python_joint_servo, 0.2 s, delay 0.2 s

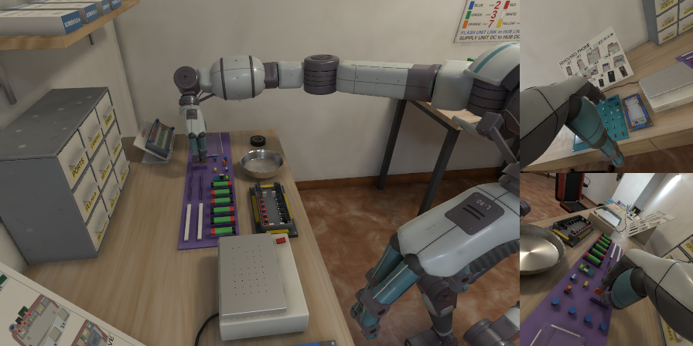R joints 118 55 -83 42 127 -89 -94, 826 -585 61, 2 7 -100, 18 98 7, 0, tips 21 49 153, 34 67 154, 9 68 154. L joints 118 55 -58 127 66 -98 63, 666 189 270, 0 0 -100, -100 0 0, 119, tips 22 14 152, 30 -130 154, 6 -130 154. Torso joints 291. Base. Camera 925 360 621, -26 -79 -56, -95 31 0
right.servo_j([2.054, 0.957, -1.442, 0.730, 2.225, -1.558, -1.641])
right.gripper.move(0.000)
right.move_thumb(0.021, 0.049, 0.153)
right.move_index(0.034, 0.067, 0.154)
right.move_middle(0.009, 0.068, 0.154)
left.servo_j([2.055, 0.959, -1.017, 2.209, 1.159, -1.717, 1.097])
left.gripper.move(0.119)
left.move_thumb(0.022, 0.014, 0.152)
left.move_index(0.030, -0.130, 0.154)
left.move_middle(0.006, -0.130, 0.154)
torso.move(0.291)
base.move(0.000, 0.000, 0.000)

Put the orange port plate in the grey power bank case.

right.servo_j([2.045, 1.180, -1.459, 1.258, 2.233, -1.364, -1.404])
right.move_thumb(0.022, 0.058, 0.151)
right.move_index(0.033, 0.063, 0.153)
right.move_middle(0.009, 0.065, 0.153)
left.servo_j([2.055, 0.959, -1.017, 2.208, 1.159, -1.717, 1.096])
